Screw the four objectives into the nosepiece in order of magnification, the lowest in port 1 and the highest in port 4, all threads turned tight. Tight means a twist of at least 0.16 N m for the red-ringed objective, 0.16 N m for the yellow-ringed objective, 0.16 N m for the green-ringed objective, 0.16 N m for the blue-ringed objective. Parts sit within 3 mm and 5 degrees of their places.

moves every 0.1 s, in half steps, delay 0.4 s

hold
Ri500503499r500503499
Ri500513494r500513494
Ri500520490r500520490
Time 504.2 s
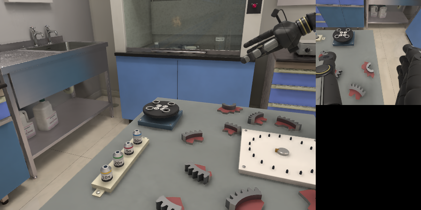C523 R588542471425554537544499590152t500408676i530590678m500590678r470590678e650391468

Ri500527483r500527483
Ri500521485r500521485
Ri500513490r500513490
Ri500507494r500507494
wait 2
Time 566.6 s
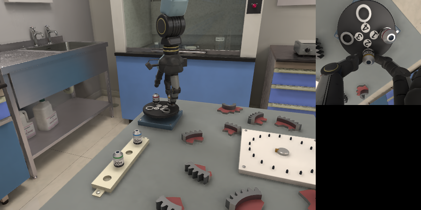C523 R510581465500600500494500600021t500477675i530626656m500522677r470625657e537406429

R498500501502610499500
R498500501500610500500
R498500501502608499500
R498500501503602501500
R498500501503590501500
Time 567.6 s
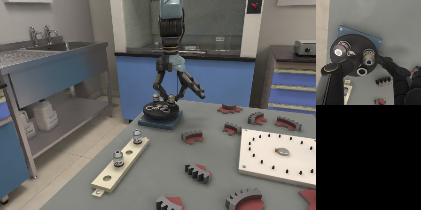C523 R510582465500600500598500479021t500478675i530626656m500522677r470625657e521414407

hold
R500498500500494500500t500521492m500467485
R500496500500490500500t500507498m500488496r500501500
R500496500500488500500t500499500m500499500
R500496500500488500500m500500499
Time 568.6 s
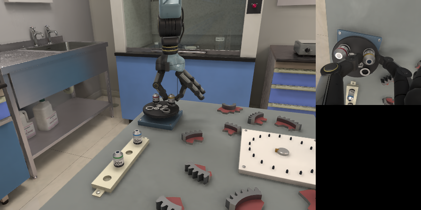C523 R509581465500600500598500481026t500476676i530626656m500525678r470625656e521413407

R500498500497390499500
R500498500498390501500t500498500i500499501
R502498499498390501500
R502500499500390500500
R500500500499390498500
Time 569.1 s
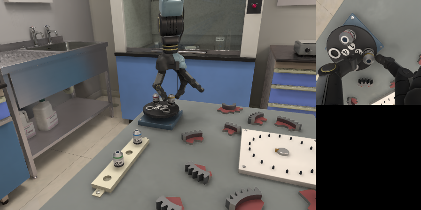C523 R510580465500600500584500554034t500471676i530626656m500528678r470624657e528408416

R499500498497392499500
R500498500497392499500
R503500501498390501500
R502500499498390501500
R502500499498392501500
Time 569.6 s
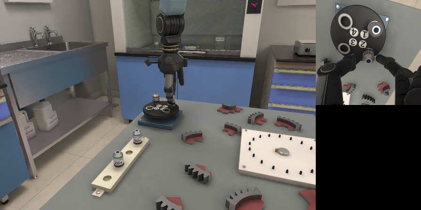C523 R510580465500600500510500599035t500470676i530625656m500529678r470624657e535405425

R500500500500392500500
R500500500500390500500
R500500500497390499500
R502500499497392499500
R501500502498392501500
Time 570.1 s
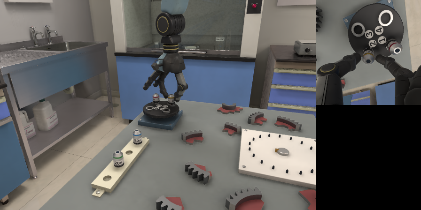C523 R510580465500600500423500564035t500470676i530625656m500529678r470624657e543404436

R502500499500390500500
R502500499500390500500
R499500498498390501500
R500500500498392501500
R501500502500392500500
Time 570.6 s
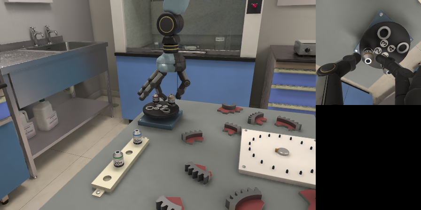C523 R511580466500600500408500461035t500470676i530625656m500529678r470624657e553405447

R500500500500392500500
R499500498500392500500
R502500499498394501500
R502502499498398501500
R500502500498400501500
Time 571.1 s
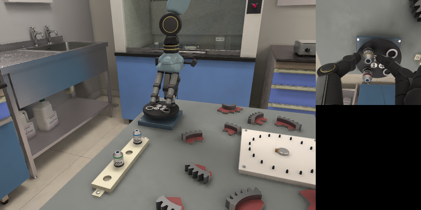C523 R511579466500600500482500402035t500470676i530625656m500529678r470624657e563408456

R499504498500402500500
R500504500501402502500
R500504500501408502500
R502506499498418501500
R499504498498436501500
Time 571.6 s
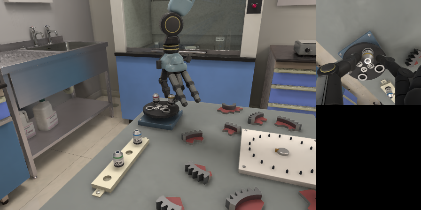C523 R511580466501600500567500426035t500470676i530625656m500529678r470624657e574414466

R500502500500458500500e518512513
R499500498500478500500
R502500499500492500500
R500500500
hold
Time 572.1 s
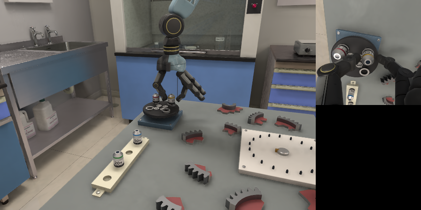C523 R511581466500600500598500480035t500470676i530625656m500529678r470624657e580419470

hold
Rt500504502m500497501
Rt500509499m500492498
Rt500510499m500492498
Rt500511497m500492497
Rt500511497m500492497
Rt500511497
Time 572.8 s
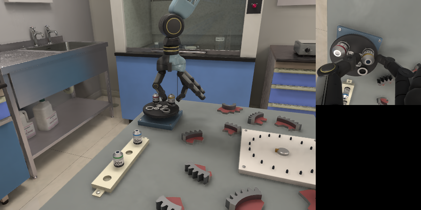C523 R511581466500600500599500486032t500471677i530625656m500527678r470624657e581420471

hold
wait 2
R504498499500528500500
R504500499500556500500
R502500499500578500500
R502498499499588498500e471480479
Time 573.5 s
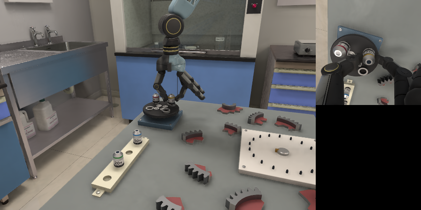C523 R511581466500600500599500486024t500476676i530625656m500524677r470624657e581420471

R504500499499596498500
R504500499501598497500e463478471
R503498497502598499500
R503498497500602500500
R503498497499606498500
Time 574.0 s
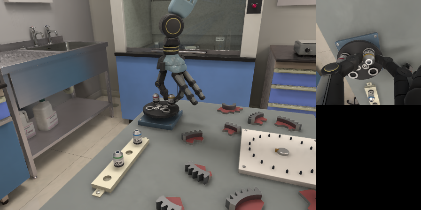C523 R510581466500600499569500428024t500476676i530625656m500524677r470624657e574415466

R503500497499608498500
R503500497499610498500
R502498495500614500500
R500498496502616499500
R500498496502618499500
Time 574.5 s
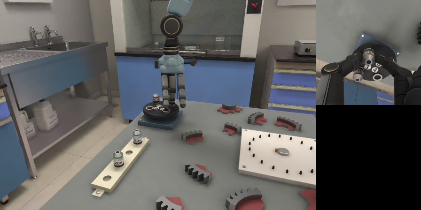C523 R510581466500600500485500401024t500476676i530625656m500524677r470624657e564410458

R500498496500618500500
R499498496500618500500
R499498496500618500500
R497498497502618499500
R497498497502618499500
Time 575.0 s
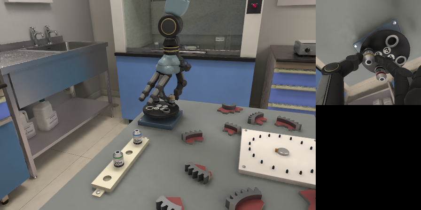C523 R511581466500600500412500452024t500477676i530625656m500524677r470624657e555407449

R497498497500616500500
R497498499501616502500
R497498499503618501500
R496498500502618499500
R496498501502618499500
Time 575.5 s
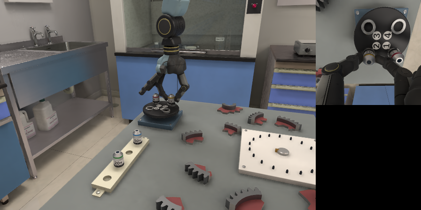C523 R511581465500600500420500560024t500477676i530625656m500524677r470624657e544405438

R496498501503618501500
R499498503503618501500
R499498503502616499500
R499498503502616499500e466512455
R501498502503616501500
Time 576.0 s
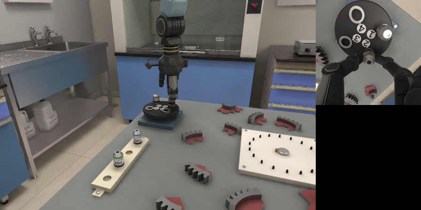C523 R510581465500600500512500599024t500477676i530625656m500524677r470624657e535406427

R501498502503614501500
R501498502502608499500
R501498502502596499500
R502498499502582499500
R503498501502556499500
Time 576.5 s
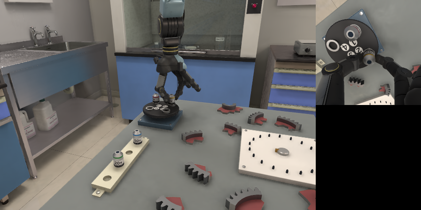C523 R510582465499600499592501540024t500477676i530625656m500524677r470624657e527410416

R502498499
R502498499500504500500
hold
hold
Rt500504499m500496499
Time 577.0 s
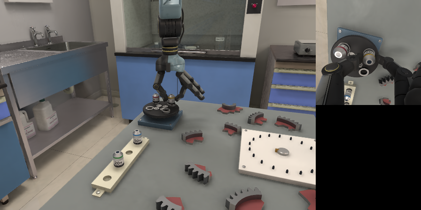C523 R509582465500600500598500480024t500477676i530625656m500525677r470624657e521414407

R504496499500494500500t500499500m500500501
R504496499500490500500m500501500
R502496499500490500500
R500496500500484500500t500500499m500501499
R500496500500476500500t500499500m500502500
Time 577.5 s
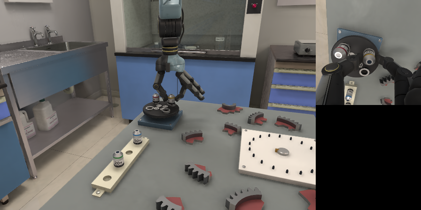C523 R509582465500600500598500481025t500477676i530625656m500525677r470624657e522414408

R502496499500452500500t500497499m500504500
R502496499499420498500m500503500
R500496500499398498500m500501500
R500498500497392499500t500497500
R500498500498390501500t500497500m500499501
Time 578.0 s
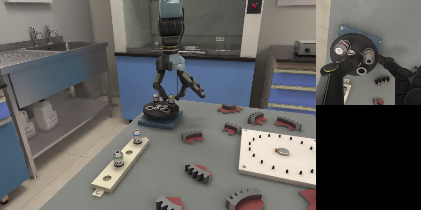C523 R510581465500600500600500503030t500474676i530625656m500527677r470624657e524411411

R500500500498386501500
R500500500497384499500
R500498500497384499500
R500498500498386501500
R502500499498386501500
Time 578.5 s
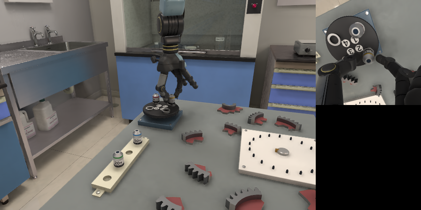C523 R510580465500600500555500584035t500470676i530625656m500528678r470624657e532406422

R502500499497384499500
R500500500499384498500
R500500500498384501500
R502500499498384501500
R503500501498386501500
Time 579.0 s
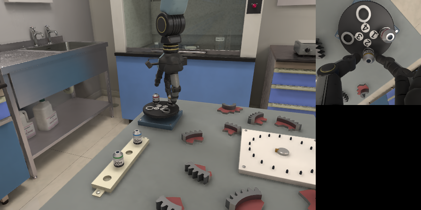C523 R510580465500600500455500589035t500469676i530625656m500528678r470624657e540404433

R500500500500386500500
R500500500500384500500
R500500500498384501500
R502500499497384499500
R501500502500386500500
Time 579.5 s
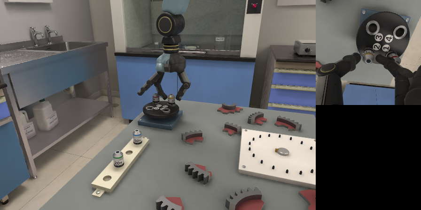C523 R510580465500600500400500506035t500469676i530625656m500528678r470624657e549404442

R500500500500386500500
R499500498500384500500
R500500500498386501500
R501500502498390501500
R502502499498394501500
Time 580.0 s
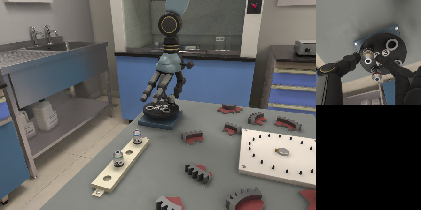C523 R511580466500600500436500423035t500469676i530625656m500528678r470624657e557406451

R499502498500396500500
R500504500500400500500
R500504500500402500500
R502504499498406501500
R501504497499410503500
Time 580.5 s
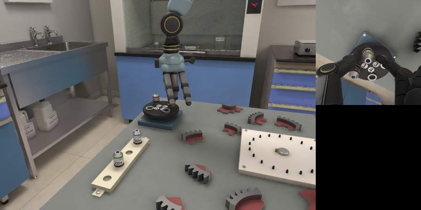C523 R511580466500600500530500405035t500469676i530625656m500528678r470624657e569411461

R500504500501420502500
R500502500500436500500
R500502500500458500500e518516513
R499502498500478500500
R502500499500492500500
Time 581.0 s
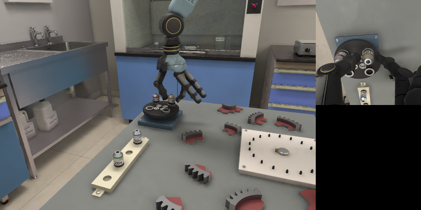C523 R511581466500600500592500460035t500469676i530625656m500528678r470624657e578417469

hold
hold
R500500500
Rt500504502m500497501
Rt500509499m500492498
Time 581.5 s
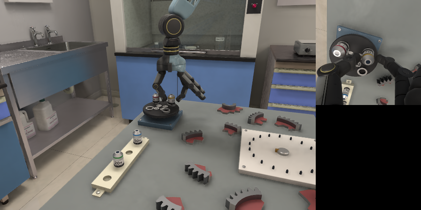C523 R511581466500600500599500486035t500469676i530625656m500528678r470624657e581420471

Rt500510498m500492498
Rt500511497m500492497
Rt500511497m500492497
hold
hold
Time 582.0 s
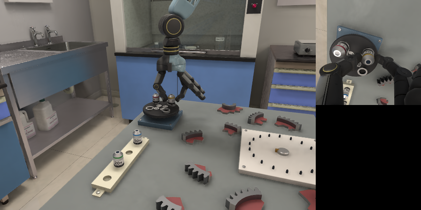C523 R511581466500600500599500486026t500474676i530625656m500523677r470624657e581420471

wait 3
R502498499500528500500
R502498499500558500500
R502498499500580500500
R502498499500590500500
R504498499500596500500e469476475
R504498499499596498500
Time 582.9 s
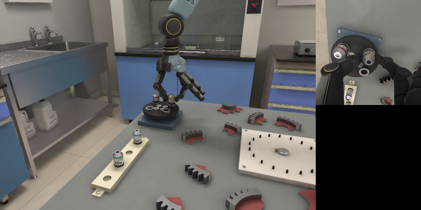C523 R511581466500600500597500474024t500476676i530625656m500523677r470624657e580420471

R504498499499598498500
R503498497499600498500
R503498497502604499500
R501498497502606499500
R501498497499610498500
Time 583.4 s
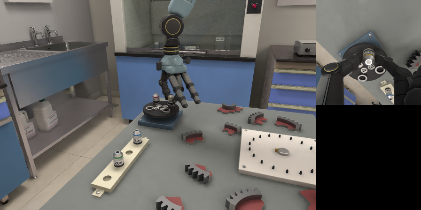C523 R510581466500600500540500408024t500476676i530625656m500523677r470624657e571413464

R503498497499612498500
R503498497500614500500
R500498496502616499500
R500498496500616500500
R499498496500616500500
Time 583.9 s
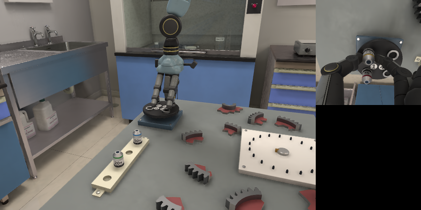C523 R511581466500600500448500415024t500476676i530625656m500524677r470624657e560408454

R499498496500616500500
R497498497502614499500
R497498497502614499500
R497498499502616499500
R497498499500616500500
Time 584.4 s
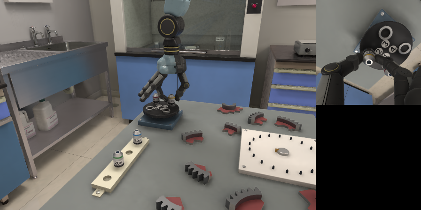C523 R511581466500600500400500501024t500477676i530625656m500524677r470624657e550406444

R497498499501616502500
R497498499503616501500
R497498499502616499500
R498498501502614499500e468506461
R498498501503614501500
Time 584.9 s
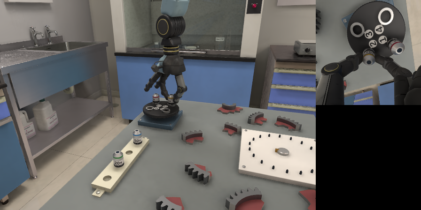C523 R511582465500600499449500586024t500477676i530625656m500524677r470624657e541406435

R498498501503614501500
R498498501502614499500
R499498503502614499500
R501498502503612501500
R501498502503610501500
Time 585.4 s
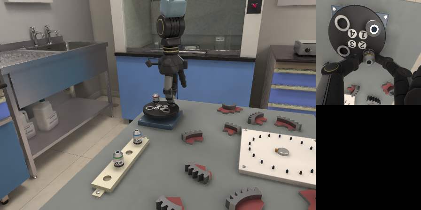C523 R510582465500600500538500592024t500477676i530625656m500524677r470624657e535407427

R501498502502596499500
R502498499502578499500
R502498499500548500500
R502498499500520500500
hold
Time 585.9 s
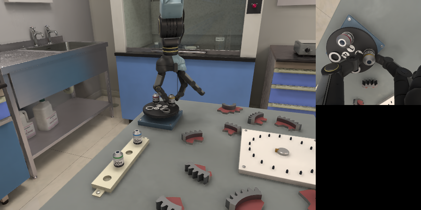C523 R510582465500600500598500517024t500477676i530625656m500524677r470624657e526411414

hold
R502496499500496500500t500507498m500492498
R502496499500492500500t500503499m500497499
R502494499500492500500t500499500m500501500
R502494499500490500500
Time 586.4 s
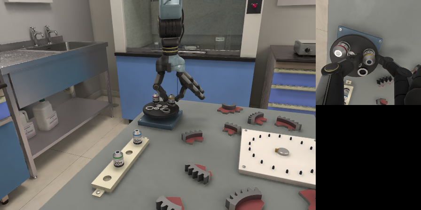C523 R509582465500600500599500488024t500477676i530625656m500524677r470624657e522413409

R502494499500482500500m500501500
R502496499500466500500t500499500m500501500
R500496500500438500500t500498500m500502500
R500498500497412499500t500497500m500503500
R500498500497396499500t500497499m500501500
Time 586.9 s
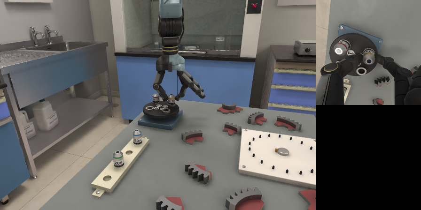C523 R510581465500600500600500497027t500475676i530625656m500526678r470624657e523412410

R500498500498390501500t500496499
R500498500498390501500
R502498499497390499500t500498500
R500498500500390500500
R500500500498390501500
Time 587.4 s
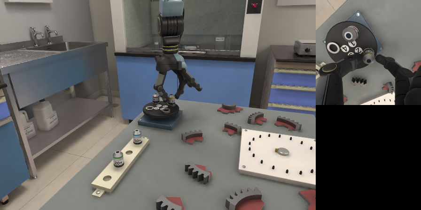C523 R510580465500600500574500568033t500471676i530625656m500528678r470624657e530407419

R500500500498390501500m500501500
R500500500497390499500
R500500500499392498500
R500500500500392500500
R502500499498390501500
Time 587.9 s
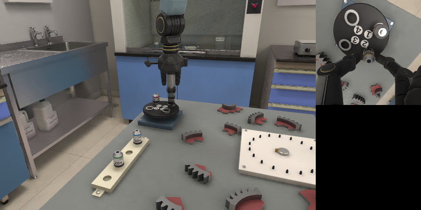C523 R510580465500600500483500599035t500470676i530625656m500528678r470624657e538405430

R502500499498390501500
R500500500498390501500
R500500500500390500500
R500500500500392500500
R502500499499392498500
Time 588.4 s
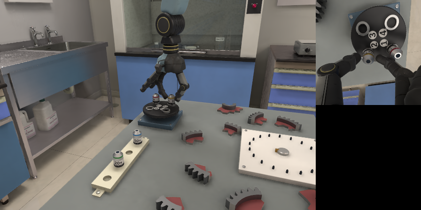C523 R510580465500600500408500540036t500470676i530625656m500529678r470624657e546404439

R500502500497390499500
R500504500498390501500
R501504502498390501500
R502504499500392500500
R500504500500406500500
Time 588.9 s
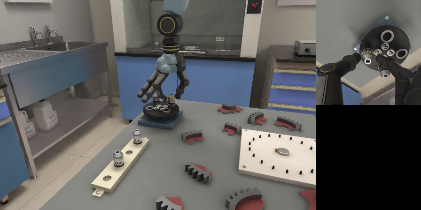C523 R510580465500600500416500445036t500470676i530625656m500529678r470624657e555406449

R499504498500424500500
R500502500498448501500
R500500500498470501500
hold
hold
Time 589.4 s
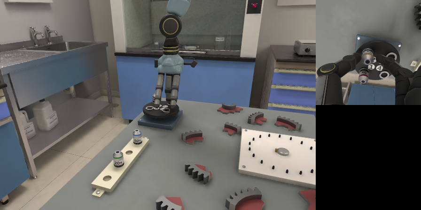C523 R510581466500600500489500401036t500470676i530625656m500529678r470624657e564410458

hold
R502500499500500500500t500505502m500497501
Rt500509499m500492498
Rt500510498m500492498
Rt500512497m500492498
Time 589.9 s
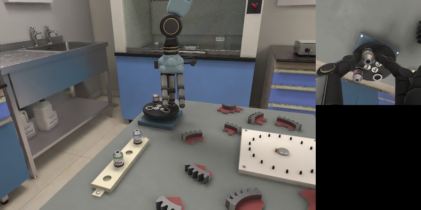C523 R510581466500600500502500400036t500470676i530625656m500529678r470624657e566411460

R499500498t500512497m500492498
Rm500492497
hold
hold
hold
R500500496500528500500
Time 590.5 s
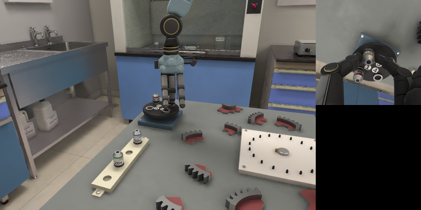C523 R511581466500600500502500400024t500476676i530625656m500524677r470624657e566411460

R500500496500558500500
R499500496502588499500
R499500496502606499500
R499500496500616500500
R499498496500616500500
R499498496500616500500
R499500496502616499500
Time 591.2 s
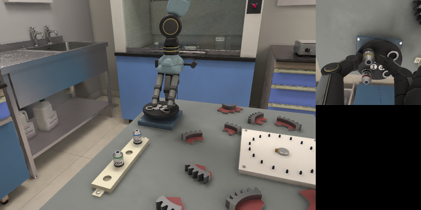C523 R511581466500600500459500409024t500476676i530625656m500524677r470624657e562409456

R497498497502616499500
R497498497502616499500
R497500499501618502500
R497498499503618501500
R497498499502616499500
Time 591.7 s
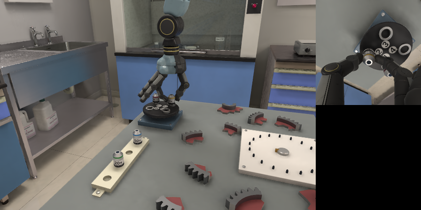C523 R511581466500600500400500499024t500477676i530625656m500524677r470624657e549406444

R496500500502616499500
R497498499503616501500
R498498501503616501500
R498498501501616502500
R498498501501616502500
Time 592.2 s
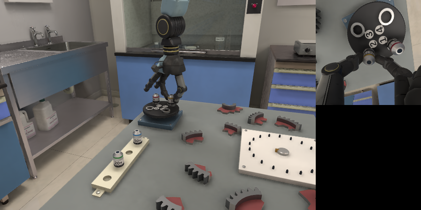C523 R510582465500600500448501585024t500477676i530625656m500524677r470624657e541406434

R498498501502614499500
R498498501502614499500e464512452
R500500500502614499500
R503500501503614501500
R502498499502610499500
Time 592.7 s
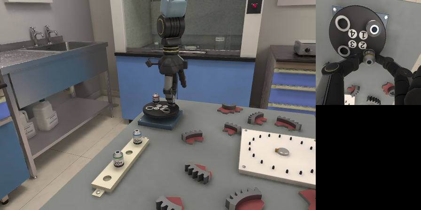C523 R510582465500600499547501588024t500477676i530625656m500525677r470624657e532408423

R502498499502606499500
R502500499502602499500
R502500499503600501500
R502498499503594501500
R501498497500582500500
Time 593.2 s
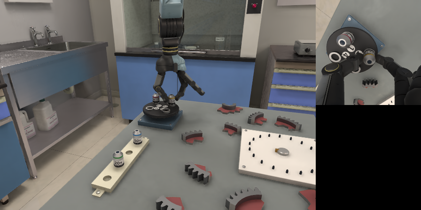C523 R509582465500600500600500508024t500477676i530625656m500525677r470624657e524412411

R501500497500558500500
hold
R504498499500506500500
hold
hold
